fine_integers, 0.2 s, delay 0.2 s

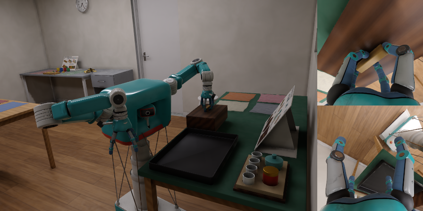R 306 -372 178, 0 0 -100, 0 100 0, 126, tips 0 -73 123, 72 0 123, 0 72 123, -72 0 123. L 295 363 125, 0 0 -100, 17 -99 0, 73, tips 0 43 123, 12 0 122, 0 -43 123, -13 0 123. Base. Camera 1056 -971 635, -64 71 -29, 76 65 -8
30641,-37208,17808,2,-31402,8,12610,0,-7259,12320,7244,0,12325,0,7239,12327,-7240,0,12327,29489,36310,12468,31280,2693,-35,7305,0,4328,12259,1161,0,12245,0,-4317,12274,-1281,0,12314,0,0,0

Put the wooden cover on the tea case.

30636,-37223,17796,3,-31391,2,12610,0,-7253,12323,7235,0,12329,0,7235,12329,-7235,0,12329,30903,36438,17081,31170,3751,-27,5835,0,920,11019,-2538,0,8645,0,446,10023,2821,0,8411,-5,3,-6
